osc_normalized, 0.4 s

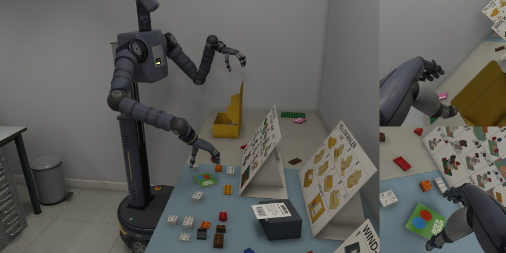R 526 -444 88, 0 0 -100, 74 68 0, 96, tips 15 -10 124, 21 104 125, 4 104 125, -12 104 122, -28 101 104. L 514 222 387, 33 -6 -94, -92 18 -34, 72, tips 15 -4 125, 21 -91 125, 4 -91 125, -13 -91 122, -27 -93 108. Base. Camera 942 -1592 726, -36 86 -36, 93 36 -5

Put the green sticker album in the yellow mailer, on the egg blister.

[0.005, -0.007, -0.094, 0.000, 0.000, 0.000, -0.99, 0.000, 0.000, 0.000, 0.000, 0.000, 0.000, 0.000, 0.000, 0.000, 0.000, 0.000, 0.000, 0.000, 0.000, 0.000, 0.002, 0.002, -0.001, 0.000, 0.000, 0.000, -0.51, 0.000, 0.000, 0.000, 0.000, 0.000, 0.000, 0.000, 0.000, 0.000, 0.000, 0.000, 0.000, 0.000, 0.000, 0.000, 0.000, 0.000, 0.000]
